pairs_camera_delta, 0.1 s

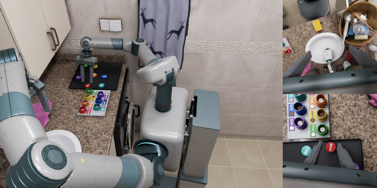R -370 -92 1559, -7 92 37, -97 -16 20, 50. L -372 103 813, 1 74 67, -22 66 -72, 128. Base. Camera 1918, -1 -74 -67

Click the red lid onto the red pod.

R: position x=-4 y=+7 z=+12 rotation rx=+0.4 ry=-3.4 rz=-2.7 | L: position x=+1 y=+0 z=+0 rotation rx=+0.1 ry=+0.0 rz=+0.0 | base forward=+0 left=+0 turn_left=+0.0
